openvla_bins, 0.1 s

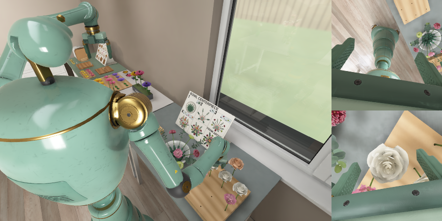R 257 304 956, 3 66 75, 99 8 -12, 102. L -361 -298 942, 3 80 60, 99 4 -10, 110. Base. Camera 1816, -3 -79 -61

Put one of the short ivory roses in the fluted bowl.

128 129 129 128 128 128 143 128 128 128 128 128 128 255 128 128 128
